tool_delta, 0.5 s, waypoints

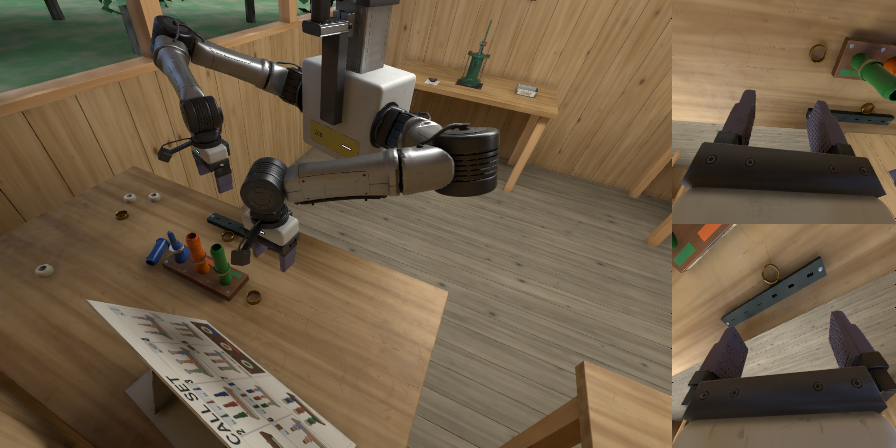R -291 493 706, -1 100 0, -69 0 72, 94. L -98 491 440, 0 100 0, -86 0 51, 60. Base. Camera 692, 4 67 74, 100 -6 0

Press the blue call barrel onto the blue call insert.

R499500500 L499500500 B500501355
